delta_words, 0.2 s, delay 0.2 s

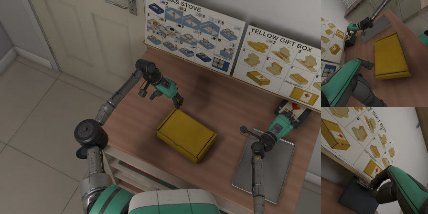R 518 1353 721, 61 53 59, 37 -85 37, 0, tips 16 39 124, 24 52 125, 7 52 126, -9 40 61, -21 40 55. L -1 1296 761, -13 99 3, -96 -13 25, 96, tips 15 12 123, 24 -106 124, 6 -106 125, -10 -40 66, -22 -39 59. Base. Camera 1437, -1 87 49, 100 2 0

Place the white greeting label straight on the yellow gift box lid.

R right 2 up 16 away 2 tipnear 4 tipleft 4t501510497i498494498m499494497r499501496l500500498 L right 0t500500500i500501501m500500500r500500500l500500500 B500500500
